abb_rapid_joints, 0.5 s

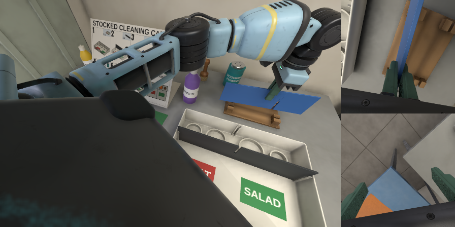R joints 19 116 24 108 -62 93 -153, 407 -433 1087, 0 0 -100, 0 100 0, 110. L joints 122 12 -87 52 90 -95 -13, 652 111 954, 0 0 -100, 80 59 0, 5. Torso joints 385. Base. Head 52 52. Camera 169 59 1281, 39 49 -78, 78 -62 0
T_ROB_R: MoveAbsJ [18.6,115.6,23.7,108.4,-62.1,93.1,-153.2], vmax, fine, tool0;
T_ROB_R: g_MoveTo 110.0;
T_ROB_L: MoveAbsJ [121.6,11.5,-86.6,52.1,89.9,-94.7,-12.8], vmax, fine, tool0;
T_ROB_L: g_MoveTo 4.6;
Set_torso [385.3];
Set_base [0.0,0.0,0.0];
Set_head [51.7,51.6];

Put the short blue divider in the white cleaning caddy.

T_ROB_R: MoveAbsJ [18.7,115.6,23.8,108.3,-62.0,93.2,-153.2], vmax, fine, tool0;
T_ROB_L: MoveAbsJ [124.0,18.0,-85.8,72.6,93.0,-96.9,22.1], vmax, fine, tool0;
T_ROB_L: g_MoveTo 0.2;
Set_base [0.1,0.0,0.0];
